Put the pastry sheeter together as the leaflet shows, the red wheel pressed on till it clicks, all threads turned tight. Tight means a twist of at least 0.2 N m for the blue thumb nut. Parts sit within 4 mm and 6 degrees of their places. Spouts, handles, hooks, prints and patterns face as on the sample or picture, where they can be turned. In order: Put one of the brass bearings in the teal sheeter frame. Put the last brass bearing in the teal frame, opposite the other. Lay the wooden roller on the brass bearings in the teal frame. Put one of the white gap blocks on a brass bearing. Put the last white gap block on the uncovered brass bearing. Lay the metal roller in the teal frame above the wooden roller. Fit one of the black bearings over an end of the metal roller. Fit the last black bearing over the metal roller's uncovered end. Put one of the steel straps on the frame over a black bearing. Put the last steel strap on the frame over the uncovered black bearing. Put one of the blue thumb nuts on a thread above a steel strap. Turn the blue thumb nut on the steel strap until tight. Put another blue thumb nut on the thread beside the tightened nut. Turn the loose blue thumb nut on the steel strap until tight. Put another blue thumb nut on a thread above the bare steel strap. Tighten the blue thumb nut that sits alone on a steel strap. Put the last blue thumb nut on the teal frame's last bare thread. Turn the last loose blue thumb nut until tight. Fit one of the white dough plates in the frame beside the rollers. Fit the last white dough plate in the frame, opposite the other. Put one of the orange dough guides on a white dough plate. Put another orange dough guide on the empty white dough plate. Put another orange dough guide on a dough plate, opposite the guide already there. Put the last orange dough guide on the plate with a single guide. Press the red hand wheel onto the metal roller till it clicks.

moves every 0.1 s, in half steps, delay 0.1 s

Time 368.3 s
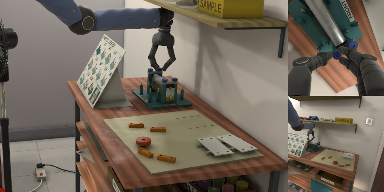C518 R527642817495600502405495529014t500481676i515515677m485519678e437573726

R496494498500552500500t500510496
R494494497500586500500
R494494497500602498500t500511496i500494498m500489496
R494494497500604498500t500512496i500494498m500488496
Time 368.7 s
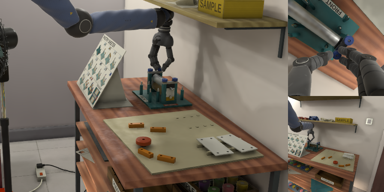C518 R527642816495600504426494567013t500481676i515514677m485519678e434576725

R494496499500606498500t500513495i500493497m500487495
R494496499498604498500t500511496m500487496
R494496499498604500500i500494498m500488496
R496496500500604500500
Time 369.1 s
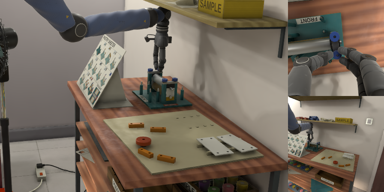C518 R526642816499600505495495600013t500482676i515514677m485519678e430581724

R496496500500604498500t500510496i500495498
R496496500498602498500t500509496m500489496
R496496500498602500500t500509497i500496499
R498496500498604500500m500490497e510464533
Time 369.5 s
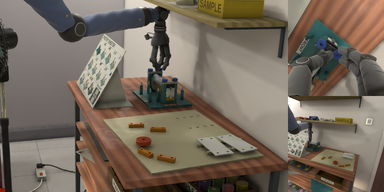C518 R525642817503600504566495575013t500481676i515514677m485519678e428581725

R498496500498604498500
R498496500498604498500
R498496500498604500500t500508497i500497499m500491497
R498496498498592500500t500507497i500498499e510438555
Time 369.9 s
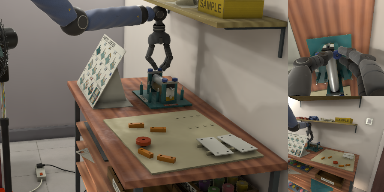C518 R526642818505600501600495507013t500481676i515514677m485520678e429575731

R496496496498552500500t500506498i500499500m500491497
R496496496498516500500i500501500
hold
Rm500492497
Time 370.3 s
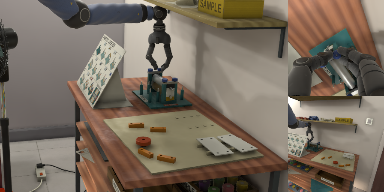C518 R526642818505600499596495474013t500481676i515513677m485519678e430569737

Rt500504498m500495498
Rt500501499i500500501m500499499
R495498493t500499500i500501500m500501500
R495498493500500500500t500497500i500503500m500502500
Rt500496500i500504500m500503500
R497498494i500505500m500503500
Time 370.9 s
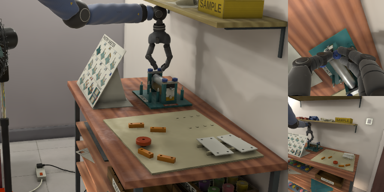C518 R526642818505600499596495473016t500479676i515513677m485522679e430569737

hold
Ri500505501m500501500
R494496495500494500500
R494490499500480500500
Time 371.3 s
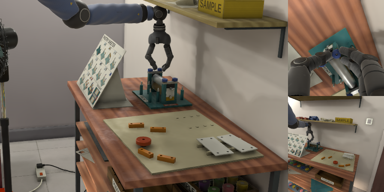C518 R526642817505600499596495473022t500476676i515518676m485524679e430569737

R496486498498460500500i500501500
R498486498500432500500
R497492494500410500500i500502500
R499496492500402500500m500499500
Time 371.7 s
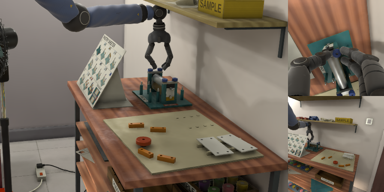C518 R526640817505600500600495503023t500476676i515519677m485524679e431573732

R499496494500400500500i500503501
R500494496502402502500
R498496496502402502500
R500496498502402500500
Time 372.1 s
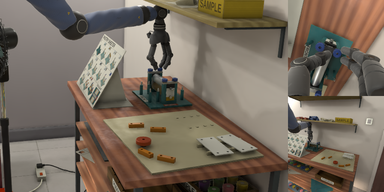C518 R526640817504600503572495569024t500476676i515522678m485523679e429579726

R500496498502402500500
R500496498500400500500
R500496498500402500500
R500496498502402500500
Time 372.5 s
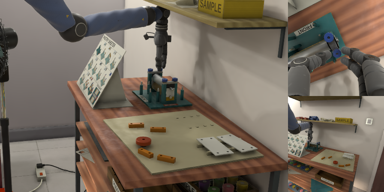C518 R526640816500600505507495600024t500476676i515522678m485523679e430580724

R500496498502402502500
R500496500500402502500
R500498500500410500500
R496506496500432500500
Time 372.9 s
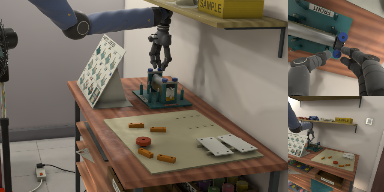C518 R527640817497600504438495578024t500476676i515522678m485523679e433577725

R495510493500458500500e514488502
R494504495502482500500
Rm500500499
R496498496500500500500
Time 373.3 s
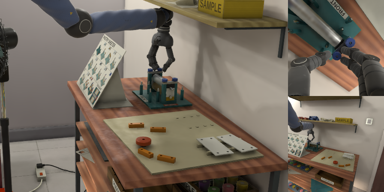C518 R526642816496600503415495552024t500476676i515522678m485523679e434576725

Rt500504501i500496501m500494500
Rm500496500
Rt500504500i500496500m500501500
Rt500506500i500494500m500501500
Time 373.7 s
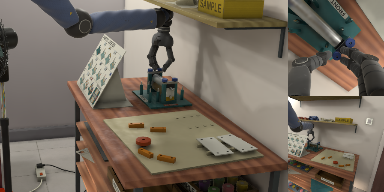C518 R526642816495600503414495551019t500479677i515519678m485522679e434576725

Rt500501500i500494500
hold
Ri500494500
Ri500494499
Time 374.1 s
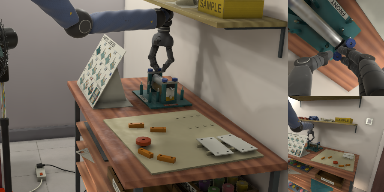C518 R527642816496600503414495552016t500480677i515514678m485524679e434576725

Ri500494499
Rt500509497i500495498m500492498
Rt500519492i500489495m500485495
Rt500522490i500487493m500482493
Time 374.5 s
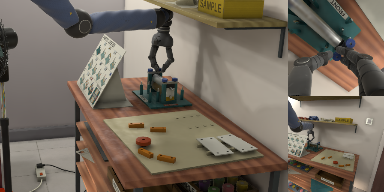C518 R526642816496600503415495552012t500482677i515509678m485523679e434576725

Rt500521490m500481493
Rt500523489i500495498m500477491
Rt500525487m500474489
Rt500527485i500498499m500472488
Rt500526486
Rt500527486i500497499m500471488
R492494501500506500500
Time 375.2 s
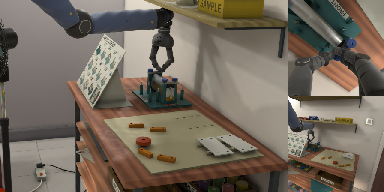C518 R527643816495600503415495552004t500485675i515499673m485523678e434576724

R492494501500526500500
R490494501500546500500i500499500
R490494501500554500500i500491495m500473489
R490494503498556500500
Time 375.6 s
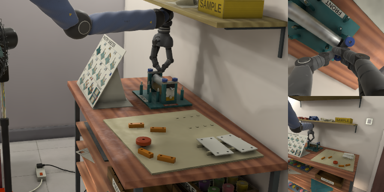C518 R527643815496600504425494566003t500485675i515498673m485523678e433578724

R490494503498556498500
R490494503500556498500
R489494505500556498500
R491494505500554500500
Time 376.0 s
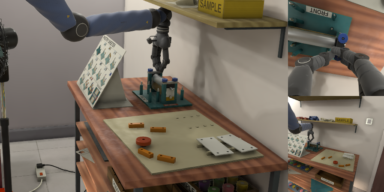C518 R526643815497600505457495590002t500485675i515496672m485523678e430580724

R491494505500546500500
R494494503500534500500t500525487i500493496m500472488
R496494504500518498500
hold
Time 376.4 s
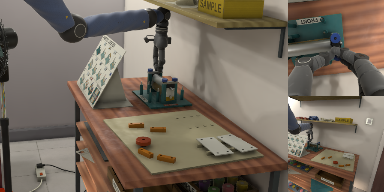C518 R525643816499600505488495599001t500486675i515496672m485523678e429581724

hold
R496494504500530500500
R495494506500558500500
R495494506500560500500
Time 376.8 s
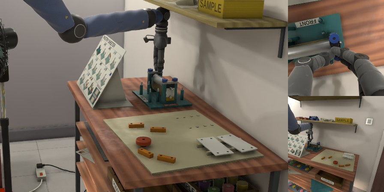C518 R525643816500600505498495600001t500486675i515495672m485523678e429582723

R495494506500548500500
R498494504500528498500
R498494504500512498500
hold
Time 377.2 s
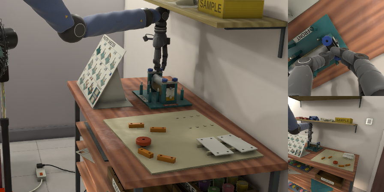C518 R525643816501600505530495595001t500485675i515494671m485523678e428581724

hold
Rt500513495i500497499m500485495
Rt500500499i500500501m500499500
Rt500499500i500502500m500501500
Rt500498500i500504500m500503500
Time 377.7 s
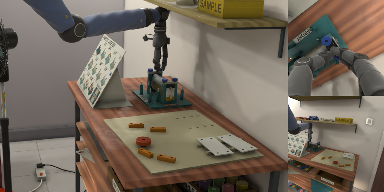C518 R525643817501600505531495595003t500483676i515494672m485524679e428581724

Rt500498499i500505500m500504499
Rt500493500i500516504m500507500
Rt500492500i500522506m500503500
Rt500494501i500529507m500499500
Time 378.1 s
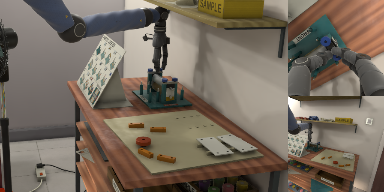C518 R525642817501600505532495595014t500478676i515499671m485529678e428581724

Rt500498501i500531507m500495500
R498496498i500514503
Ri500502501
Ri500495500
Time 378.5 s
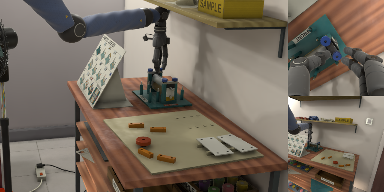C518 R525643817502600505532495595030t500474677i515529678m485525678e428581724

hold
hold
hold
R498484498
R500476496504500500500
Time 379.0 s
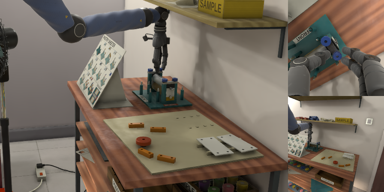C518 R525642817502600505532495595028t500474677i515524678m485525678e428581724

R510476483514500500500
R521486470522500500500
R535494458524500499500
R541500454518498498500
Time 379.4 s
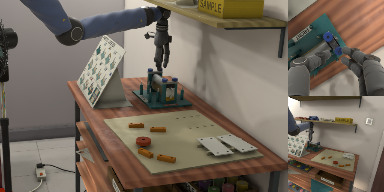C518 R528639814501599514532486594028t500474677i515524678m485524678e425585722

R550508447504492498500
R563514441492488497500
R568520431486484496500
R567520425482484496500
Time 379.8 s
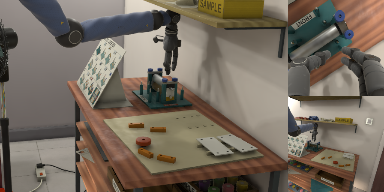C518 R539641803501598519527481594028t500474677i515524678m485524678e428585719

R559516420484484498500
R551512417488484499500
R550510413490486499500
R548510409492486499500
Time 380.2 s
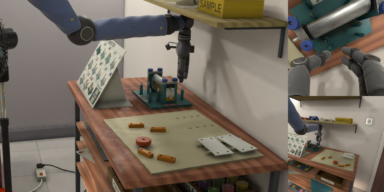C518 R553646786501600509515491599028t500474677i515524678m485524678e440581711

R549508405494486499500
R545510402496484500500t500496500i500504500m500503500
R541506402498486500500t500493500i500507500m500507500
R539504400498486500500t500497500i500503500m500503500
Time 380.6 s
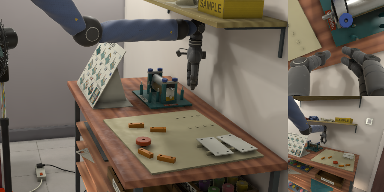C518 R564649766500600504504496600029t500474677i515525678m485525678e447580702

R537502399498486500500t500491500i500509500m500509500
R535502397498486500500t500497500i500503500m500503500
R533502399500486500500t500490500i500511500m500511500
R532502397498486500500t500498500i500503500m500503500
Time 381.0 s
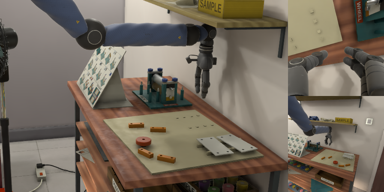C518 R572651744499600503493497600045t500465677i515533678m485533678e451581691

R528502396498488500500t500490500i500510500m500510500
R528500396498488500500t500497500i500503500m500503500
R528500396498486500500t500490500i500510500m500510500e525488456
R526502396498486500500t500497500i500503500m500503500e525488454
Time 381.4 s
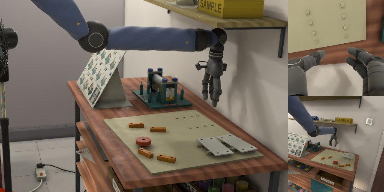C518 R579652722499600503484497599060t500458677i515540679m485540679e455581681

R524502396498488500500t500490500i500510500m500510500
R524500394498486498500t500497500i500503500m500503500
R520502396498486498500t500490499i500511499m500511499
R520502396498488500500t500497499i500504499m500504499
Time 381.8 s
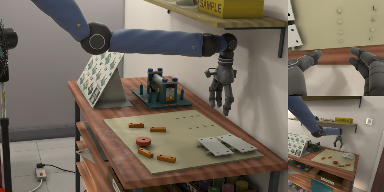C518 R586654699499600502473498596075t500450677i515548679m485548679e458581671

R518502393498488500500t500489500i500511500m500511500
R518504393498486500500t500497500i500503500m500503500
R516508393498486500500t500489500i500511500m500511500
R517508397498486498500t500484500i500516500m500516500
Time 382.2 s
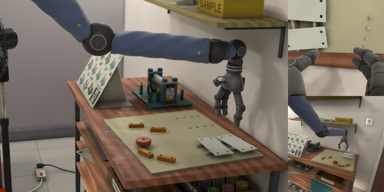C518 R590656677499600501464499593093t500442677i515557678m485557678e461579659

R514514407500488498500t500477500i500522500m500522500
R511520423500488500500t500474500i500526500m500526500
R506520444498490500500i500515500m500515500
R502516462498494498500t500491500i500511499m500511499
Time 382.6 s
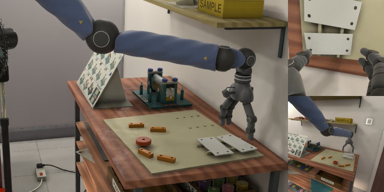C518 R594660657499600501455499589139t500418677i515580679m485580679e466573648

R498508484t500496499
Rt500499500
R496494502500500500500
hold
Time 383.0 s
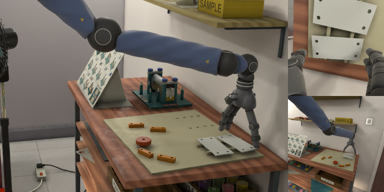C518 R595663652500600500453500588152t500408677i515591678m485591678e467572645

hold
R494504501
R492512503
R490518501
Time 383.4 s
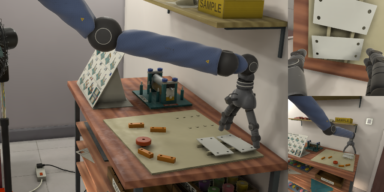C518 R595663652500600500453500588152t500408677i515591678m485591678e468571645

R492518501
R494516501
R496512502
R494506499
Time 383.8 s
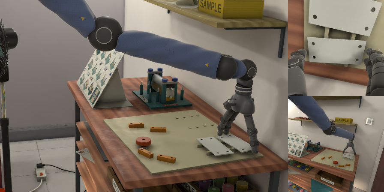C518 R594668652500600500453500588152t500408677i515591678m485591678e468571645

hold
hold
Rt500504499i500495500m500495500
Rt500505499i500494500m500494500
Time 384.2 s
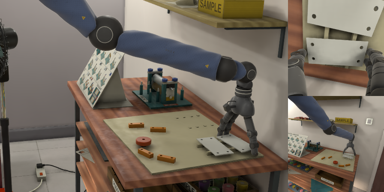C518 R594670652500600500453500588152t500408677i515591678m485591678e468570645

Ri500495500m500495500
Rt500504500i500495500m500495500
Rt500501502i500498501m500498501
Rt500506503i500496502m500496502
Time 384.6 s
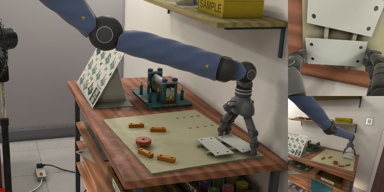C518 R594670652500600500453500588149t500413676i515584678m485584678e468570645

Rt500510504i500493503m500494503
Rt500512503i500492502m500492502
Ri500492502
Rt500510503
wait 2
R496484502
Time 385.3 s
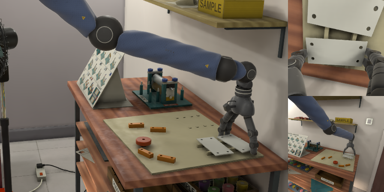C518 R594670652500600500453500588148t500414677i515584678m485584678e468570645

R495472506
R492466517
R488468533500502500500
R486464555
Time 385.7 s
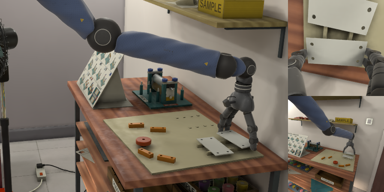C518 R594665654500600500453500588148t500414677i515584678m485584678e467572645

R484462575500502500500
R480464590500504500500
R477470598
R474480604500504500500
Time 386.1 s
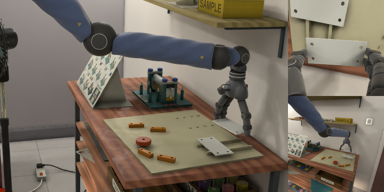C518 R591659671500600500455500589148t500414677i515584678m485584678e463577653

R472486604
R470488603502504500500
R472486604502504500500
R471484603500504500500
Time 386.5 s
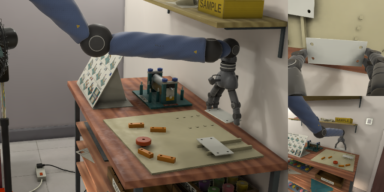C518 R585656693500600500458500591148t500414677i515584678m485584678e459581664

R470482603500504500500
R469484601500506500500
R471480601
R469480603502504500500
